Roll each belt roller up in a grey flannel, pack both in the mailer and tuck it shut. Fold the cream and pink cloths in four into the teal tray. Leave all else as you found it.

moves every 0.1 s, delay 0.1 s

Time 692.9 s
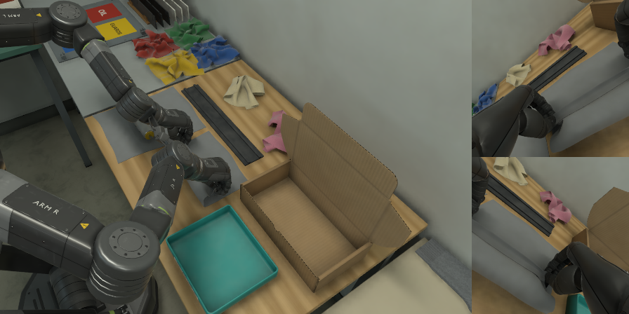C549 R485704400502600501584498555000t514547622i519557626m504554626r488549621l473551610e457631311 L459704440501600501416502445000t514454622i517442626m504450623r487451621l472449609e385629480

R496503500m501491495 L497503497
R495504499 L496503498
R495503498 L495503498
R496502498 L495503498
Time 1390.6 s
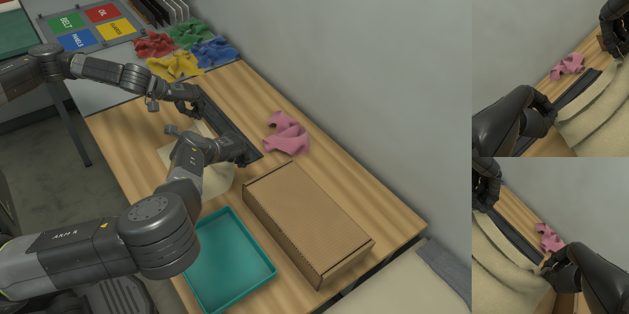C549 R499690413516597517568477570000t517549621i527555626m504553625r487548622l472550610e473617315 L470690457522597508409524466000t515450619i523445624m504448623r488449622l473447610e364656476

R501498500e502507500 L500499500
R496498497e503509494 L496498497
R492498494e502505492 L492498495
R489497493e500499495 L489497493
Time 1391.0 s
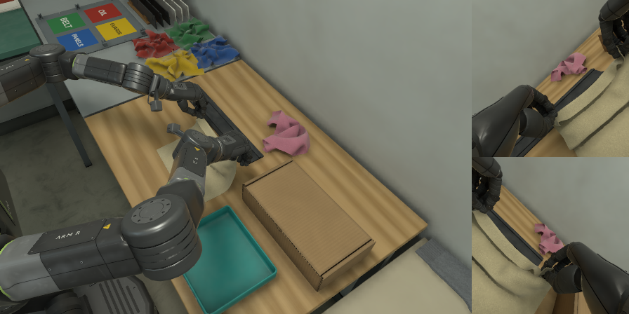C549 R499690413516597517567476570000t517549621i527555626m504553625r487548622l472550610e474619313 L470690456522597508409524466000t515450619i523445624m504448623r488449622l473447610e364656476

R488496492 L487497492
R486497491 L486497491
R485497490 L486497491
R486498490 L486498490
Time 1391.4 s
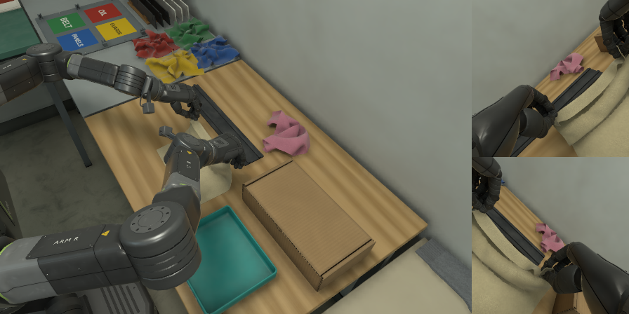C549 R493689410517597517567476570000t517549621i527555626m504553625r487548622l472550610e474619310 L465689453523597509409524466000t515450619i523445624m504448623r488449622l473447610e361657477

R487500491 L486500490
R486502492 L486502491
R485505491 L486505491
R485508490 L485507491
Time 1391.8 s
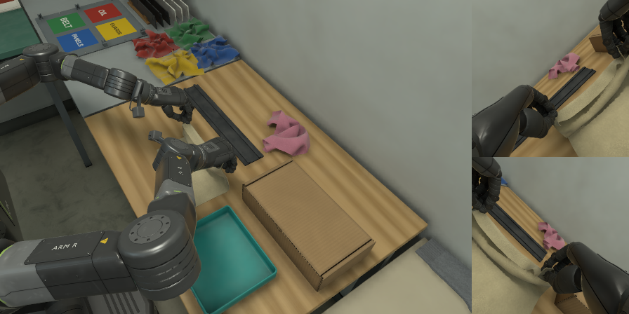C549 R488690406517597517567476570000t517549621i527555626m504553625r487548622l472550610e474620307 L459690450523597509409524466000t515450619i523445624m504448623r488449622l473447610e357658478

R485510490e501504497 L485509490
R486510490 L486511490
R486510491 L486511491
R487510492 L487510492
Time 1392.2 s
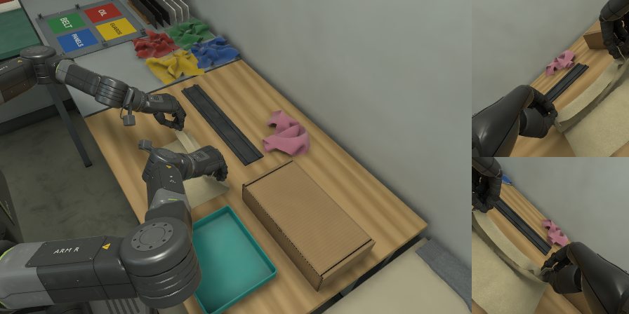C549 R482694402517597517567476570000t517549621i527555626m504553625r487548622l472550610e475622305 L454694446523597509409524466000t515450619i523445624m504448623r488449622l473447610e354661478

R488510492 L488510492
R489510492 L489510492e495503500
R489511493 L490511493
R490511494 L491510494
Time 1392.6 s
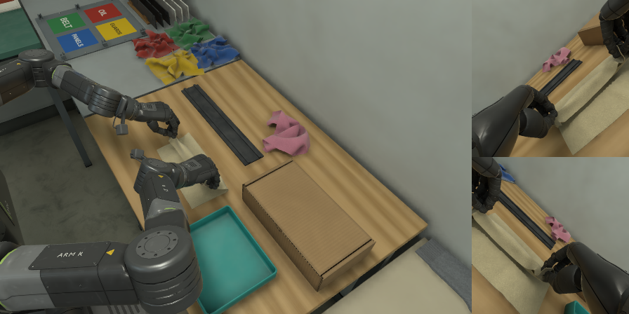C549 R477699399517597517567476570000t517549621i527555626m504553625r487548622l472550610e475626304 L449699443523597509409524466000t515450619i523445624m504448623r488449622l473447610e352662478

R492509495 L492509494
R494506496 L493506495
R496503497
R498501498 L498500499
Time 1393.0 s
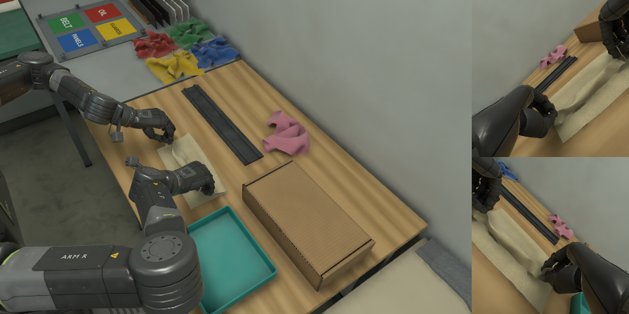C549 R475703397517597517567476570000t517549621i527555626m504553625r487548622l472550610e476628304 L446703441523597508409524466000t515450619i523445624m504448623r488449622l473447610e350664478

hold
hold
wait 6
R499497499500497500500 L500497500499500501500
R499495499500493500500e499494492 L501496501499500502500
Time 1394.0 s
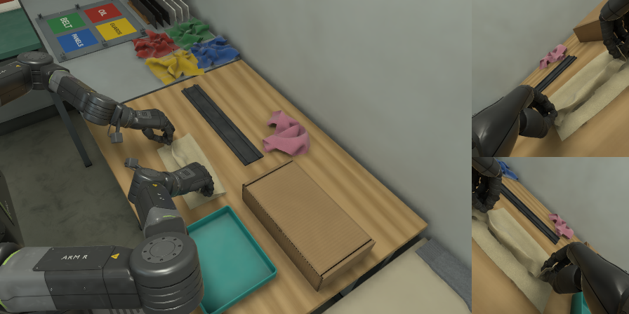C549 R474703397517597517567476570000t517549621i527555626m504553625r487548622l472550610e476628304 L446703441522597508409524466000t515450619i523445624m504448623r488449622l473447610e350664478

R500494498500489500500e498492488 L501494501499501503500
R500493498500487500500e497492486 L501493501499501504500e505491501
R500491498501486500500e497490484 L502491502498501505500
R499492498501485500500e498493486 L501491501498501505500
